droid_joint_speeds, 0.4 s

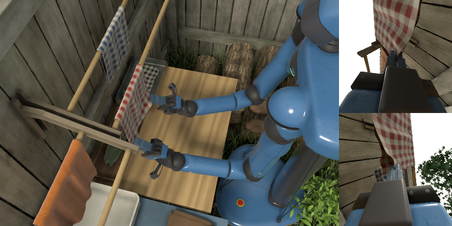R joints -39 19 84 -2 32 -113, 564 186 391, 54 46 70, -76 -9 64, 2. L joints 19 -2 106 2 35 -83, 541 376 378, 61 23 76, 76 10 -64, 9. Torso joints 667. Base. Camera 173 799 1423, 24 -47 -85, -92 -39 -5

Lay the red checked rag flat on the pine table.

[0.21, -0.08, 0.12, -0.18, -0.03, 0.24, 1.00, -0.30, 0.09, -0.10, 0.25, 0.03, -0.37, 0.94, 0.000, -0.029, 0.051, 0.086]
